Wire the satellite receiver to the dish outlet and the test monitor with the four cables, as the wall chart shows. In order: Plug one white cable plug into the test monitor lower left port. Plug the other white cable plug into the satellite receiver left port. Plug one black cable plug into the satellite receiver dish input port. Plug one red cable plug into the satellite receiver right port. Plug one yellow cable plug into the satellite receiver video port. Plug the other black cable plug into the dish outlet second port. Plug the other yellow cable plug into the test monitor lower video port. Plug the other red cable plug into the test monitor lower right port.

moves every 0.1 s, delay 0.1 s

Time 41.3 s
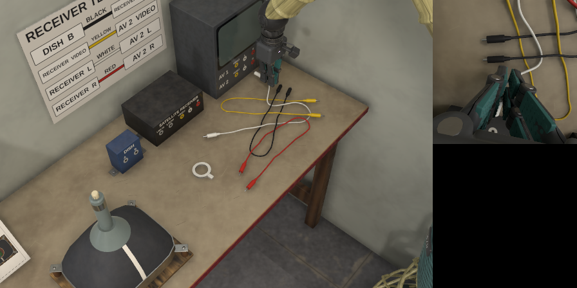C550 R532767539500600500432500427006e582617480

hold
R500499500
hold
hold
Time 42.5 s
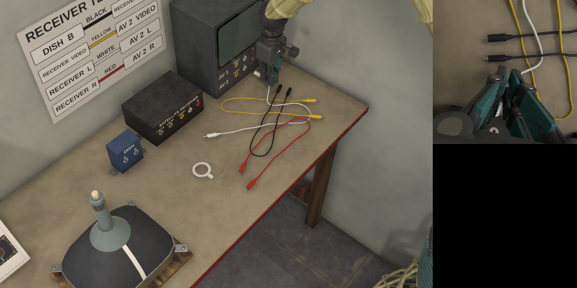C550 R532767539500600500432500427006e582617480

hold
hold
hold
hold
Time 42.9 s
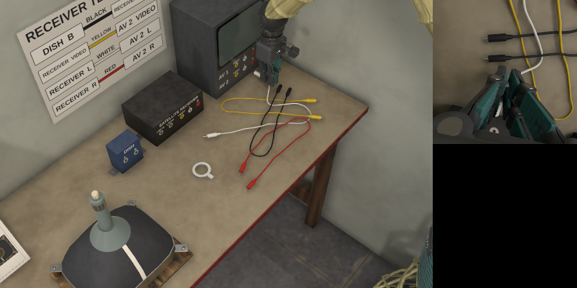C550 R532767539500600500432500427006e582617480

hold
hold
R496499500
R492498501500501500500
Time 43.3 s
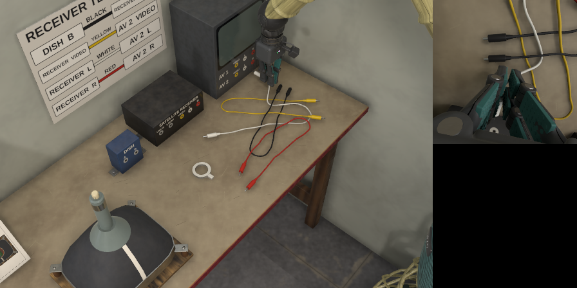C550 R532767539500600500432500427006e582618480

R490498501
R491498502500501500500
R493499503
R494499504
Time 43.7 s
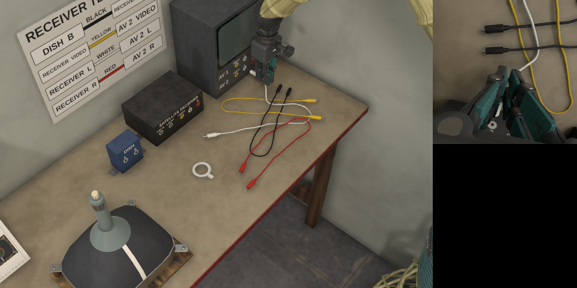C550 R528767540500600499430500428006e580619480

R494500505
R494500505
R496499503
R498499501501500500500
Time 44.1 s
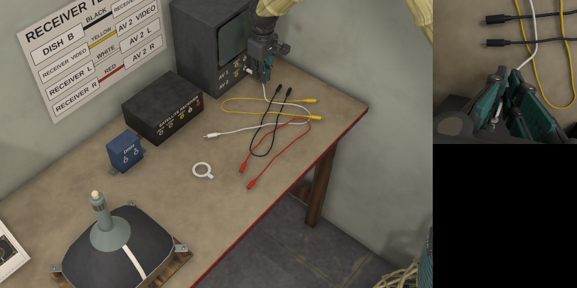C550 R526767542500600499430500428006e579620481

hold
hold
R496498503
R494497505
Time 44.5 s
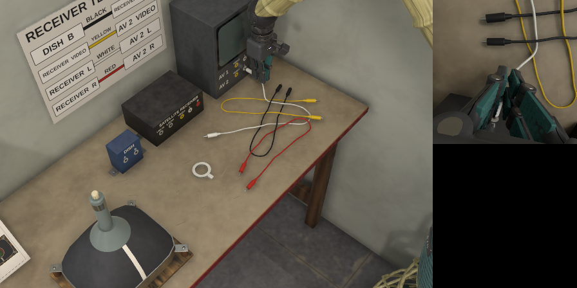C550 R525767543501600500430500428006e578621480

R493498506
R493498506
R493499506
hold
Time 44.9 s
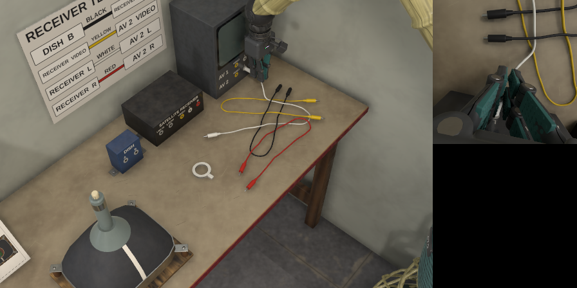C550 R524767544502600499431500428006e577622481

R496498503
hold
hold
R499499500
R502500498
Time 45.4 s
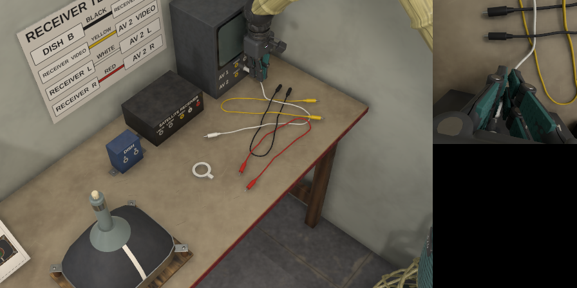C550 R524767544501600499430500428006e578622481

R502499497
R502499497
hold
hold
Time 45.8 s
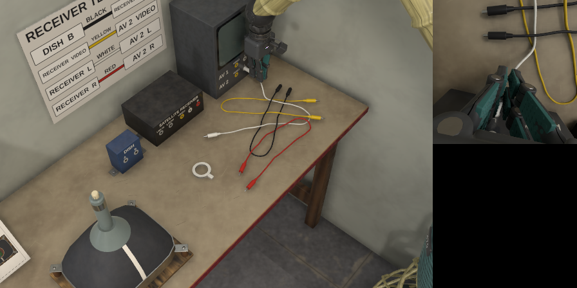C550 R524767544500600501430500428006e578621480

R500499499500500500500
hold
hold
hold
R501499499500500500516
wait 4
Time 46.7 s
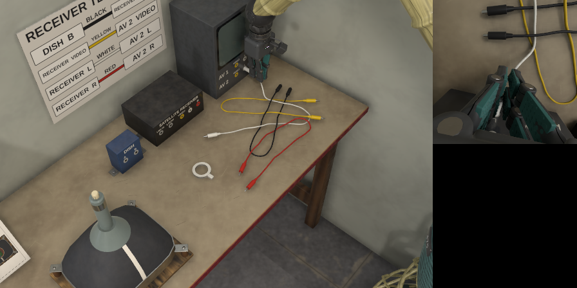C550 R524767544500600500430500428011e578621480

hold
R500500500
hold
R501496497500499500500
R503488490499497499500
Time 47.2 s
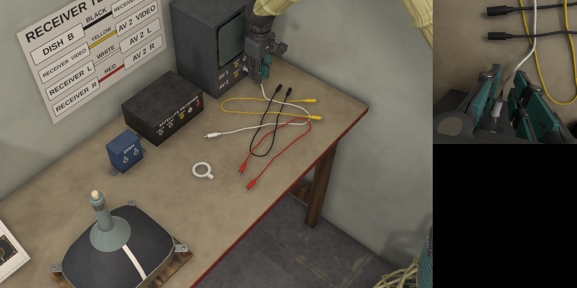C550 R524767544500600500431500428022e579621480

R500483479499492499506
R489484464499483498500
R477490453498475497510
R469496448498470496500
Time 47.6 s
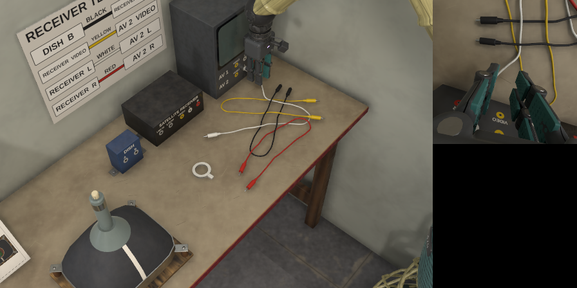C550 R519760529503600499450500413036e580616473

R465499447499467496506
R465499447499467496500
R466500449499469496504
R469504454499474497500
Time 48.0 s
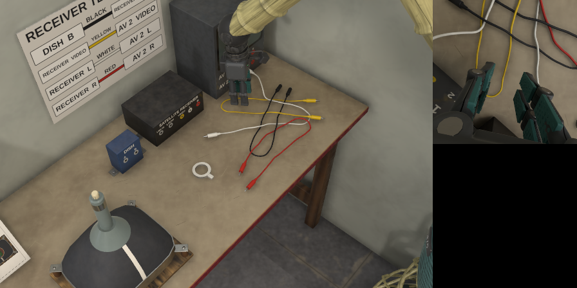C550 R504760506510599501497501400046e573617465

R475508462500481498500
R482510473500489499500
R489512482499495500500
R493511490
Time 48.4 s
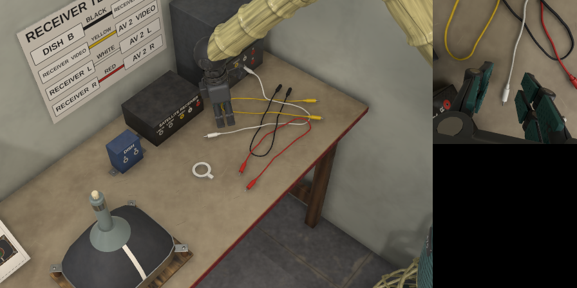C550 R495765494512599503517500402046e566621460

R496507495
R498502497
hold
hold
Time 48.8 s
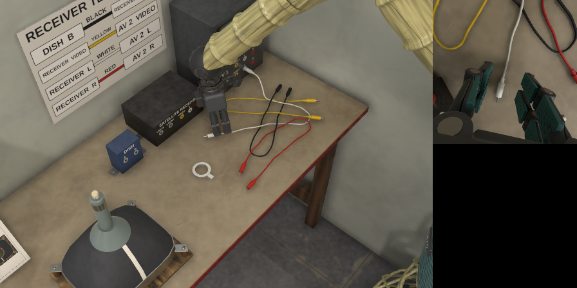C550 R494766492512599502517500402046e565622460

hold
R491500498500499500491
R480501495501498500480
R473504494501497500500
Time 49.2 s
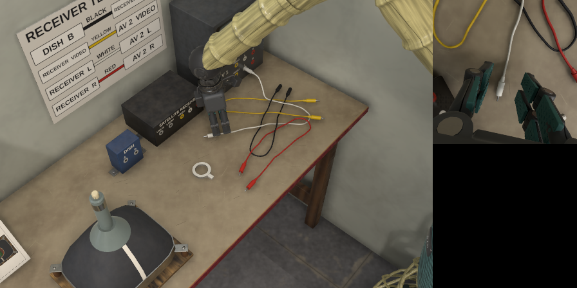C550 R490767491512599503519500402032e563624459

R473506494500497500493
R483510497
R493513499
R498513499
